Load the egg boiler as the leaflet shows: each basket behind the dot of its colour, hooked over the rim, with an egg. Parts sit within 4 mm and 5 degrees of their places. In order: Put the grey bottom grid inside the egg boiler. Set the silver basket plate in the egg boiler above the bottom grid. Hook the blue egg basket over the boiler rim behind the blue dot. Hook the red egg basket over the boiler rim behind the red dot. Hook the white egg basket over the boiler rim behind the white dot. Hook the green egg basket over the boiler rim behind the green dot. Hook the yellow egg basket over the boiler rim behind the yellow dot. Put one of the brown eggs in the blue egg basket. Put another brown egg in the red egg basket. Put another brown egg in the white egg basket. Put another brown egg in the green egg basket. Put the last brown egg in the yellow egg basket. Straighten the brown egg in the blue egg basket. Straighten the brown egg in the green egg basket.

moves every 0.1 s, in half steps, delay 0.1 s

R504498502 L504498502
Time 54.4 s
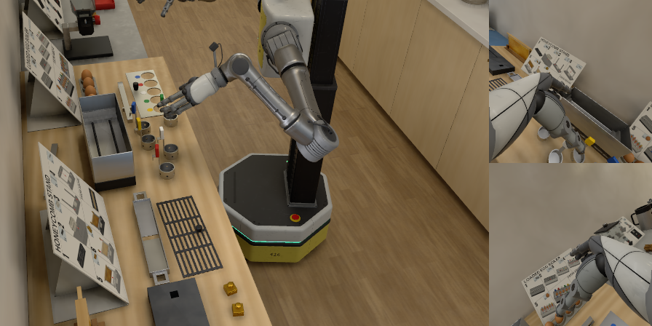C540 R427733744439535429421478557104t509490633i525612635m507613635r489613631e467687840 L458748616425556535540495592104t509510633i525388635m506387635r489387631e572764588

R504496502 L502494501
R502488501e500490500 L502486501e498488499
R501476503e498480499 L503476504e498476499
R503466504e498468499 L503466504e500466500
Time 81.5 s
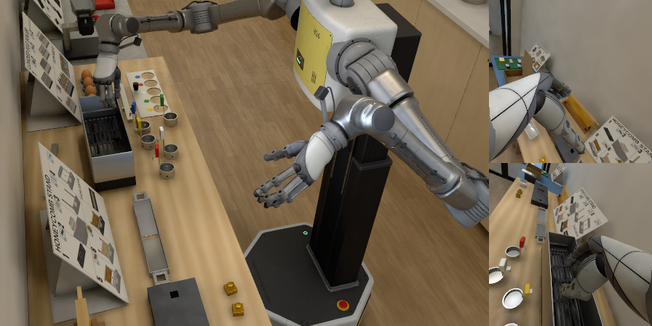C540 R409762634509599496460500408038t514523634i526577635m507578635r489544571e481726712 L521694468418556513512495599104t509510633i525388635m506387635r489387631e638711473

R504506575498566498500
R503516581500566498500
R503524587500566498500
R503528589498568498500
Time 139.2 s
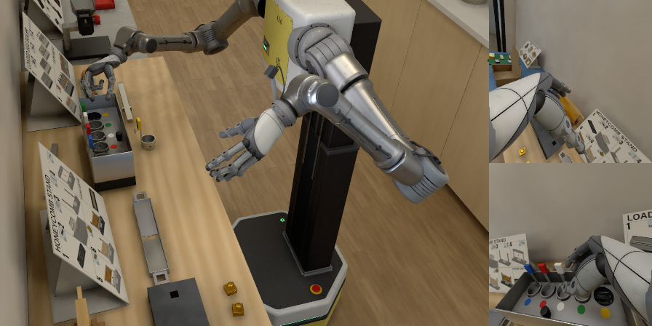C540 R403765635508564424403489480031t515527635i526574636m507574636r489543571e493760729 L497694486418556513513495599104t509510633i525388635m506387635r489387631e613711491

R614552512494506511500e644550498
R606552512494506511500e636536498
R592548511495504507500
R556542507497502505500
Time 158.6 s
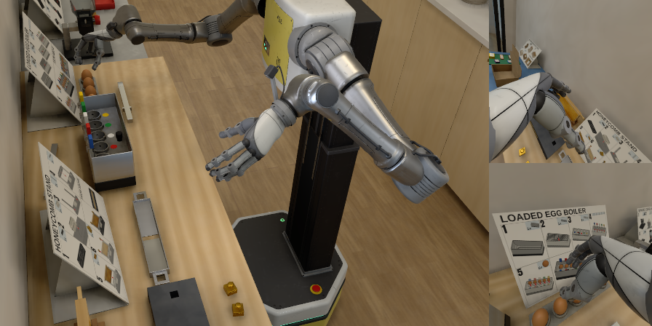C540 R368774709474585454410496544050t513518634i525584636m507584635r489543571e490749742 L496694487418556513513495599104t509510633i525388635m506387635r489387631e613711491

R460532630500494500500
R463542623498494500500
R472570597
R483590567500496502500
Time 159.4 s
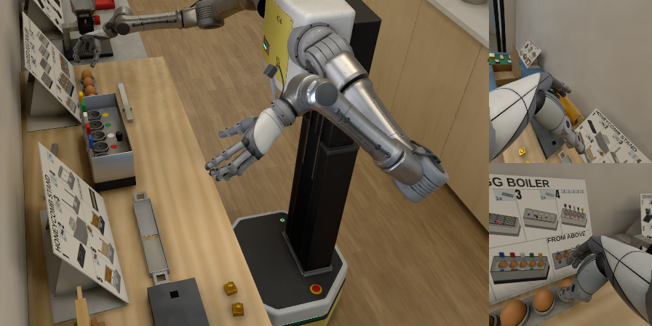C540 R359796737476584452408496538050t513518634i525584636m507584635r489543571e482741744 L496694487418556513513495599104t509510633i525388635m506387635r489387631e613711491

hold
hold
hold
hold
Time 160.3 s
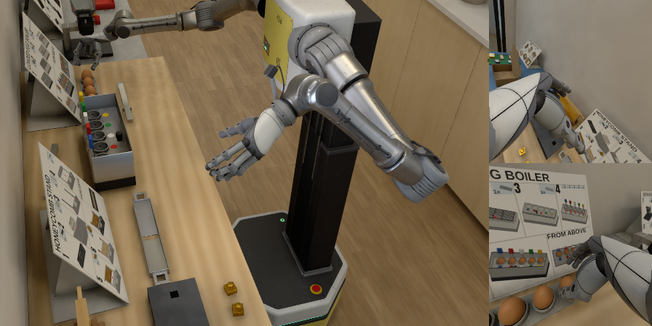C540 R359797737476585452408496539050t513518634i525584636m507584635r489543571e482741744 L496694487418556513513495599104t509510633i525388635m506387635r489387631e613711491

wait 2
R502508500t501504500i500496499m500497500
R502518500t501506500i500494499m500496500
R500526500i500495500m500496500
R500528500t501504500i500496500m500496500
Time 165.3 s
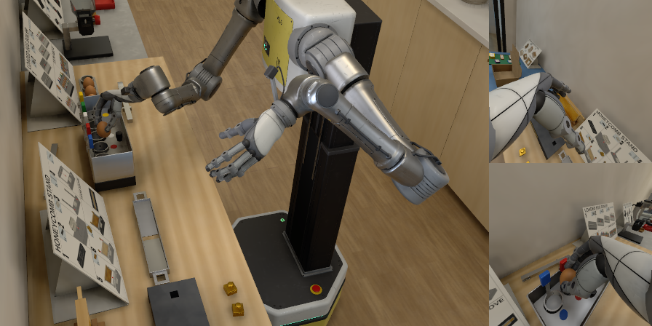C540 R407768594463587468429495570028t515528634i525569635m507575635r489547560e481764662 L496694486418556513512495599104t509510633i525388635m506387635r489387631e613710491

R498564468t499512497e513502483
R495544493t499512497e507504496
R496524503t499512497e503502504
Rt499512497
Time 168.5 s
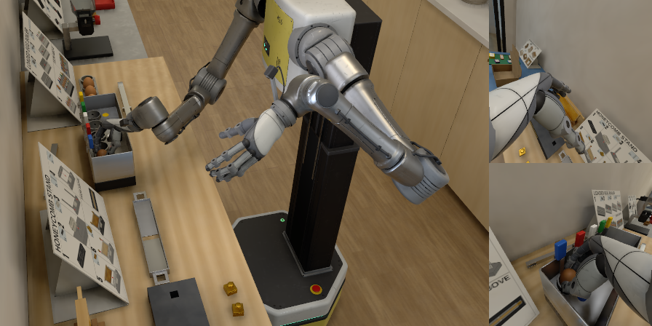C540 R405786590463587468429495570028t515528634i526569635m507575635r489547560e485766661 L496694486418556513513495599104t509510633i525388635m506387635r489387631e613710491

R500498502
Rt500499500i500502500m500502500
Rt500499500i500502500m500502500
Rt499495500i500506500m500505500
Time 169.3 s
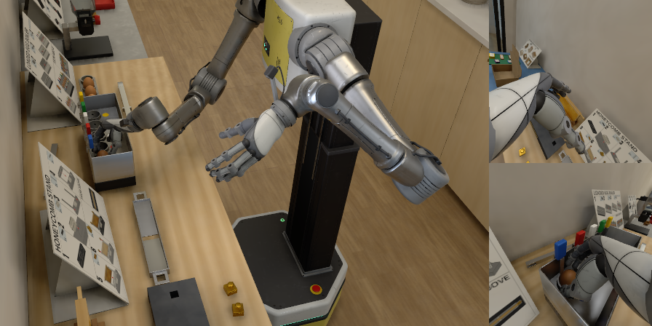C540 R405784590463587468429495570050t513518634i526583635m507585635r489544567e485766661 L496694486418556513513495599104t509510633i525388635m506387635r489387631e613710491

R514438507m500499500e486492493
R514418518e483492497
R512402538500496500500r500500501e479492508
R501406567500490500500e476494535
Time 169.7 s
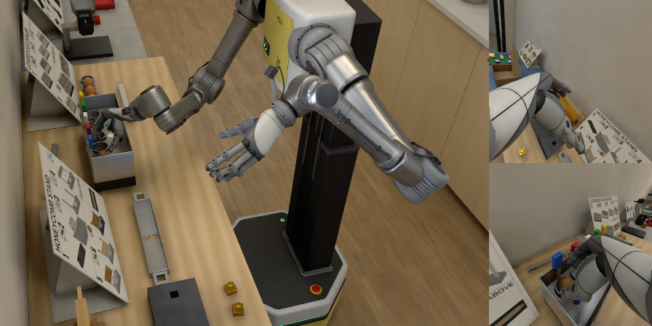C540 R407769593463587468428495569050t513518634i526584635m507584635r489543571e482765662 L496694486418556513513495599104t509510633i525388635m506387635r489387631e613710491

R485432599502486500500e477500568
R470466618502486500500e484504593
R462492626502486500500e495506607
R458506627500486500500e502504614
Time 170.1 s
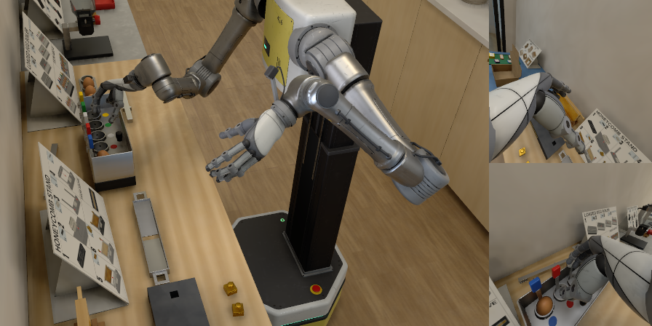C540 R403760612466587465422495563050t513518634i526584635m507584635r489543571e479765680 L496694486418556513513495599104t509510633i525388635m506387635r489387631e613710491

R458512627500486502500e508500615
R460512626500488502500e514494611
R459512624500488502500e515488609
R458514627500488500500e517482607
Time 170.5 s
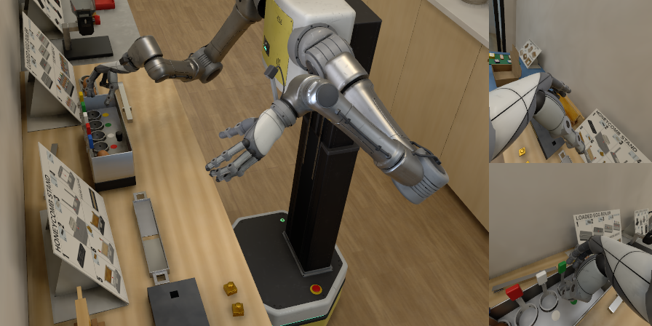C540 R395763637470588462416495555050t513518634i526584635m507584635r489543571e481764703 L496694486418556513513495599104t509510633i525388635m506387635r489387631e613711491

R458514627502488502500e520476604
R458514627500488502500e522470600
R458514627500488502500e521466596
R458514627500488502500
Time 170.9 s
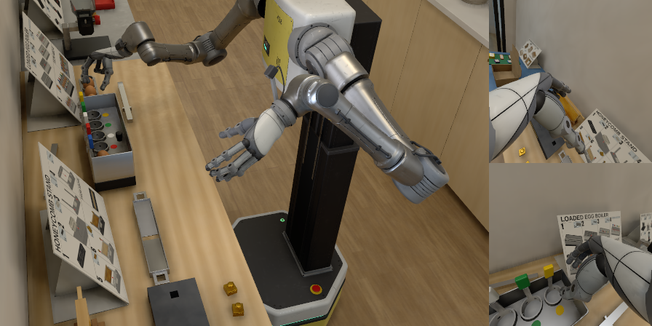C540 R385766665474588460411494546050t513518634i526584635m507584635r489543571e486759724 L496694486418556513513495599104t509510633i525388635m506387635r489387631e613711491

R458514627500488502500
R458514627500488500500
R458514627500488500500
R457516625500488502500e505446566
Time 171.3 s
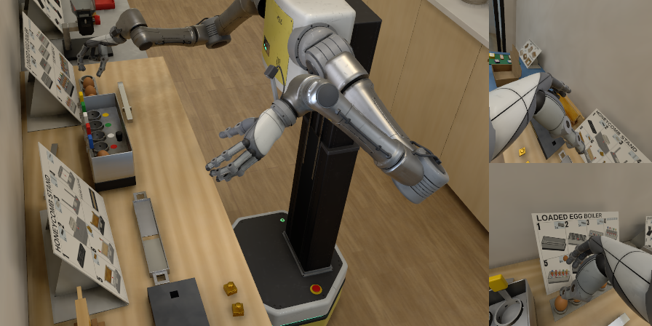C540 R376769691478588458407494537050t513518634i526584635m507584635r489543571e489750740 L496694486418556513513495599104t509510633i525388635m506387635r489387631e613711491

R457520625500488502500
R460534620500488502500
R464556609500488502500
R472582585502488502500
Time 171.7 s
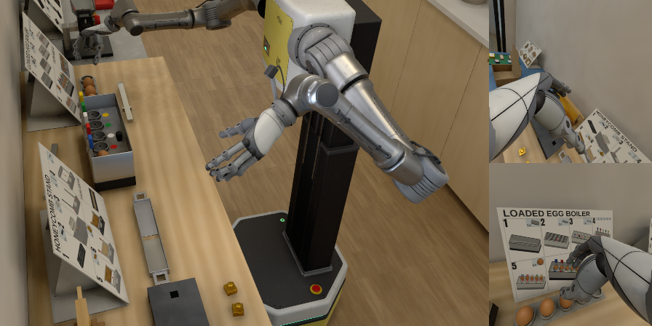C540 R367776714481588456404493527050t513518634i526584635m507584635r489543571e488739750 L496694487418556513513495599104t509510633i525388635m506387635r489387631e613711491

R481600557502492502500
R492594530
R500570510
R502540502
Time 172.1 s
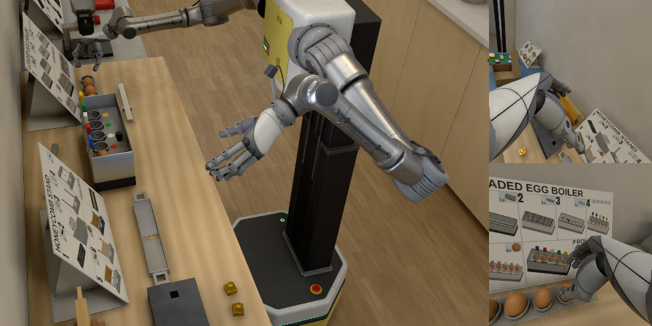C540 R364792723482588455403493523050t513518634i526584635m507584635r489543571e485740747 L496694487418556513513495599104t509510633i525388635m506387635r489387631e613711491

R504518499
R502506500500500500500
hold
hold
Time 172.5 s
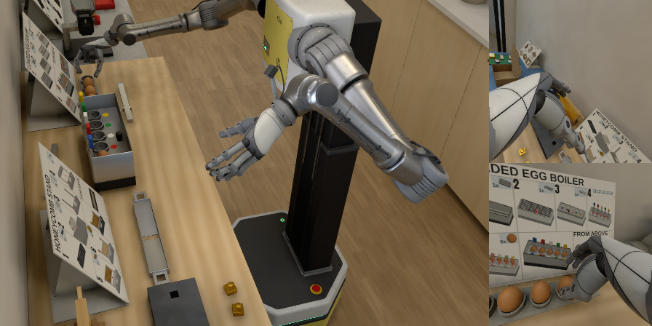C540 R364796723482588455403492524050t513518634i526584635m507584635r489543571e485741746 L496694487418556513513495599104t509510633i525388635m506387635r489387631e613711491

hold
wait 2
R504498497
hold
hold
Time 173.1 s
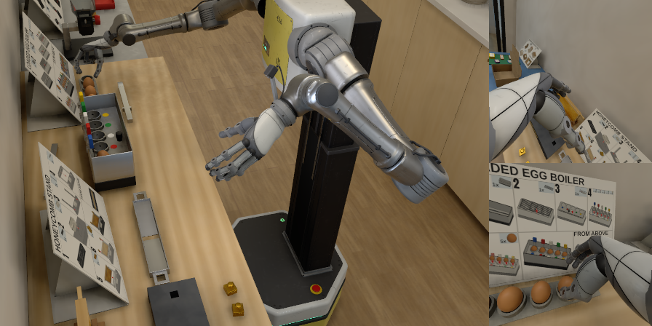C540 R365796722482588456403492524050t513518634i526584635m507584635r489543571e485742746 L496694487418556513513495599104t509510633i525388635m506387635r489387631e613711491

hold
R502508500t501504500i500497500m500496500
R500520500t501505500i500495500m500495500
R500528500t501505500m500495500
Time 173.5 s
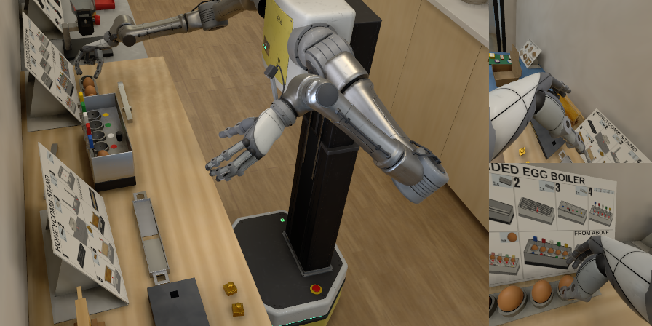C540 R364799722482588456403493523043t514521634i526580635m507580635r489543571e485742745 L496694487418556513513495599104t509510633i525388635m506387635r489387631e613711491

R502528500t501504500i500495500m500495500
R502524500t501504500i500495500m500495500
R502520502t501504500i500495500m500495500
Rt501504500i500495500m500495500
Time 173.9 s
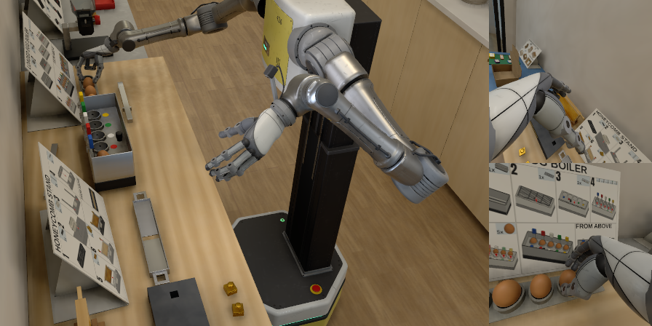C540 R364804722482588456403493523033t514525634i526575635m507575635r489543571e484744743 L496694487418556513513495599104t509510633i525388635m506387635r489387631e613711491

R502504500t501504500i500495500m500499500
Rt500499500i500495500
Ri500495500m500500499
Rt500505499i500499499m500497499
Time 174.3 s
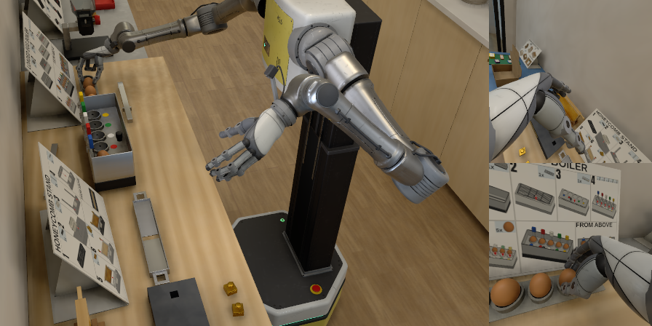C540 R364804722482588456403492524031t514525634i526570636m507575635r489543571e484744743 L496694487418556513513495599104t509510633i525388635m506387635r489387631e613711491

Rt501511498i499499499m500495499r500500498
Rt502516497i499496499m500493499r500500497
R502500502t501514497m500492498r500500497
Rt501513497i499494498r500500497
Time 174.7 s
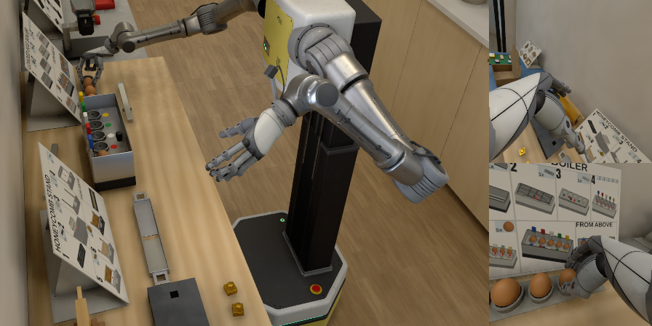C540 R364804722482588456403492524028t515528634i526571636m507575636r489543568e484744743 L496694487418556513513495599104t509510633i525388635m506387635r489387631e613711491

Rt501512497i499494498r500500497
R502498500t501512497r500500497
R502494500t501512497r500500497
R500480502t501512497i499495499r500501497
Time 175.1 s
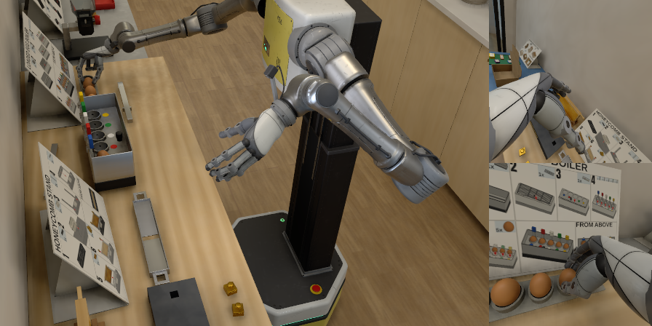C540 R364804722483588456403493524028t515528634i526570635m507575636r490544564e484744743 L496694487418556513513495599104t509510633i525388635m506387635r489387631e613711491

R500460502500502500500t501512497r500501497
R504430499502516500500t501513497
R505406495504530499500t501512497r500501498
R505392495506542499500t501512497
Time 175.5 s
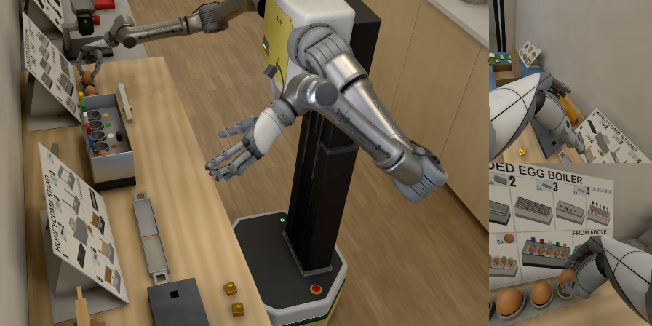C540 R364789722477589460407492537028t515528634i525570635m507575636r489545561e488745745 L496694487418556513513495599104t509510633i525388635m506387635r489387631e613711491

R503394495506546497500t501512497r499502499
R502420498506536497500t501512497
R500448500504522499500t501512497
R500472500t501512497
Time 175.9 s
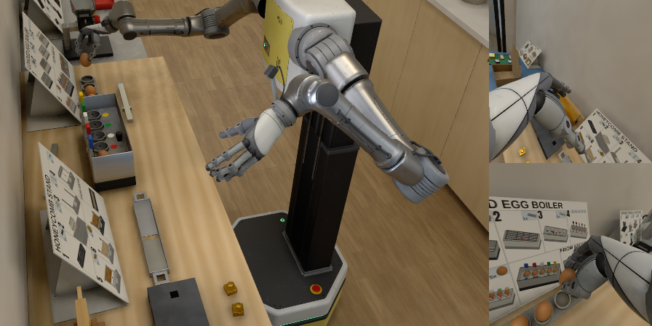C540 R364775722470590469417492556028t515528634i525570635m507575636r489547560e487748741 L496694486418556513513495599104t509510633i525388635m506387635r489387631e613711491

Rt501512497
R502496502t501512497
Rt501512497
Rt501512497
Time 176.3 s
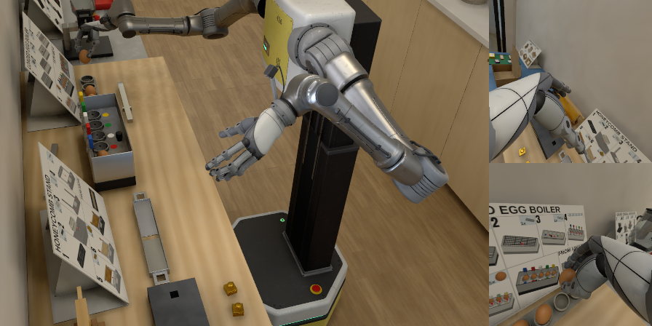C540 R364774722470590469418492556028t515528634i525570635m507575636r488547560e486748741 L496694487418556513513495599104t509510633i525388635m506387635r489387631e613711491

Rt501512497
Rt500512497
Rt500512497 B502507494
Rt500512497 B505520484
Rt500512497 B509535473
Rt500512497 B513546464
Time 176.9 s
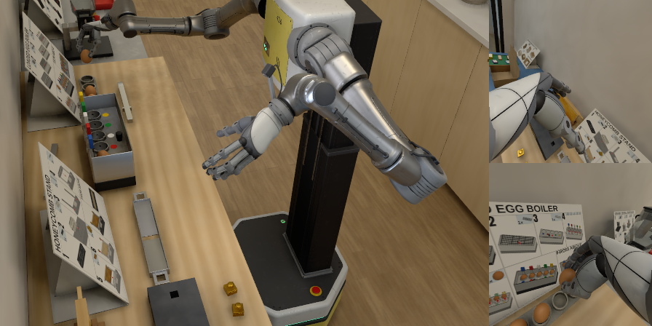C540 R368775724469590470420492560028t515528634i525570635m507575636r488547560e491747736 L491693484419556516517496599104t509510633i525388635m506387635r489387631e608711481

Rt500512497 B516555457
Rt500512497 B517560453
Rt500512497 B516560453
Rt500512497 B515555456
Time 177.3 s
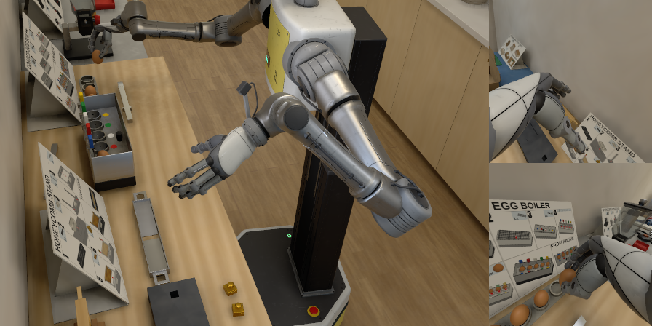C540 R380774722466590474427492568028t515528634i525570635m507575636r488547560e505747720 L474694469421556525527495596104t509510633i525388635m506387635r489387631e588711453

Rt500512497 B513547462
Rt500512497 B511537470
R502500505t500512497 B507524481
Rt500512497
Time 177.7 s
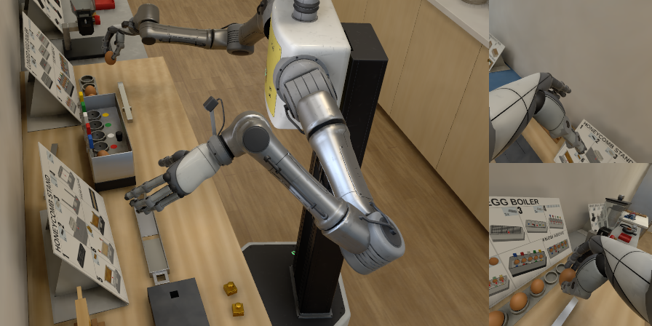C540 R390774721463590478435492575028t515528634i525570635m507575636r488547560e513747709 L458694459424556534537495593104t509510633i525388635m506387635r489387631e572710435

Rt500512497
Rt500512497
Rt500512497
Rt500512497
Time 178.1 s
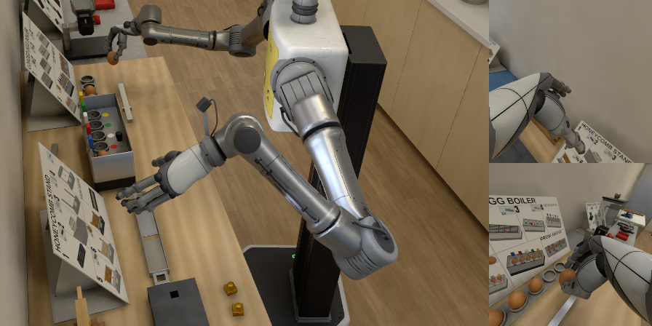C540 R391774722463590478435492576028t515528634i525570635m507575636r488547560e514747709 L458693461424556533538496593104t509510633i525388635m506387635r489387631e572711434

Rt500512497
Rt500512497
Rt500512497
Rt500512498
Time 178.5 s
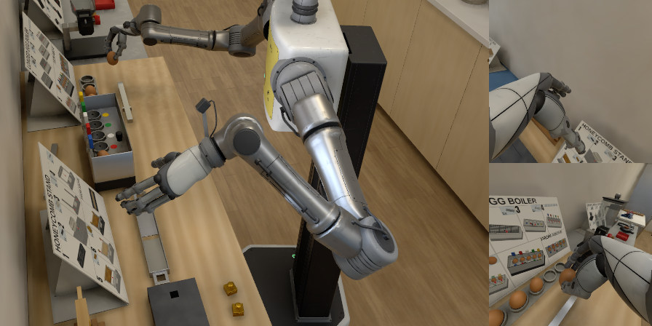C540 R391774721463590478435492575028t515528634i525570635m507575636r488547560e514748709 L458694460424556534538495593104t509510633i525388635m506387635r489387631e572711434

Rt500512498m499492497
Rt500512497
R501486497t500512497
R502468495t500513497
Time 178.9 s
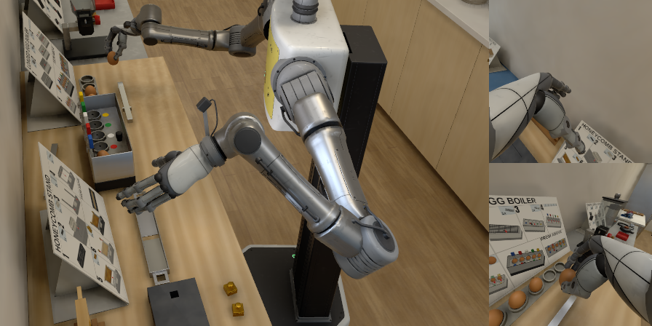C540 R391774721463590478435492575028t515528634i525570635m506574636r488547560e513747709 L458694460424556534538495593104t509510633i525388635m506387635r489387631e572711434

R507452468t500512497
R511446430t500512497
R515460393t500512497
R516480372t500513497e487530464
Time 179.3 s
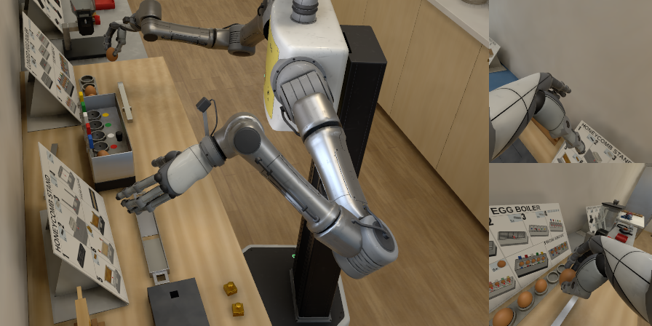C540 R392765712463590478435492576028t515527634i525570635m506574635r488547560e512749707 L458694460424556533538495593104t509510633i525388635m506387635r489387631e572711434

R517496361t500513497e484534454
R517500361t500512497e479536448
R517502361t499512497e474538442
R517502361t499512497e471536436
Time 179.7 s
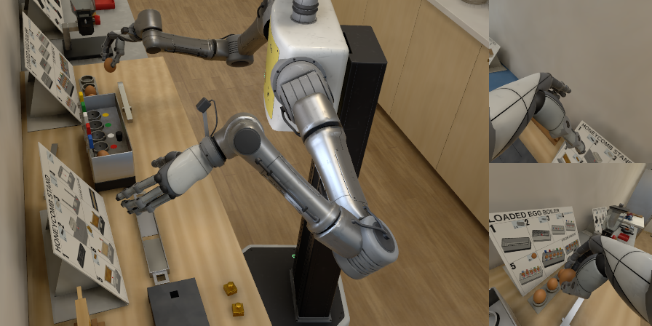C540 R395764681463590478435491576028t515527634i525570635m506574635r488547560e509756697 L458694460424556533537495593104t509510633i525388635m506387635r489387631e572711434

R517500361t499513497e469532431
R517500361t499513497e466530425
R517502361t499513497e464528422
R517502361t499512497e464524417
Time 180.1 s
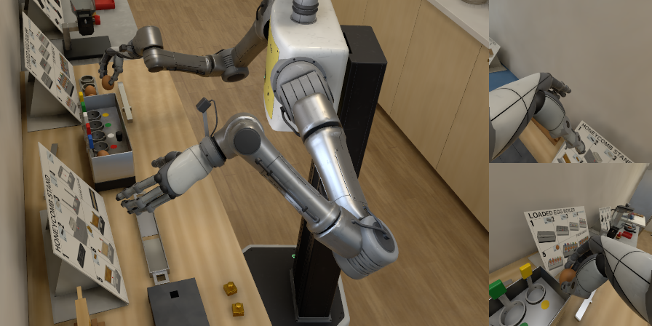C540 R398764656463590478435491576028t515527634i525570635m506574635r488547560e503763682 L458694460424556534537495593104t509510633i525388635m506387635r489387631e572711434

R518502362t499512497e465520415
R518502364t499512497e466516412
R518502364t499513497e467512409
R517504365t499513497e471508408
